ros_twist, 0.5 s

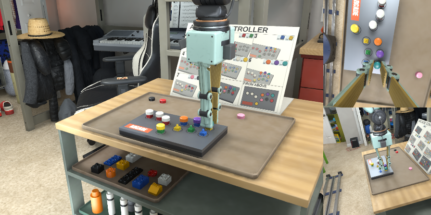R 785 67 66, 0 0 -100, 100 -1 0, 23. Camera 35 -286 418, 77 53 -36, 55 -83 -4

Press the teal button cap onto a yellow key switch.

twist: {linear: {x: 0.000, y: 0.000, z: 0.008}, angular: {x: 0.00, y: 0.00, z: 0.00}}
gripper: {position: 0.038}
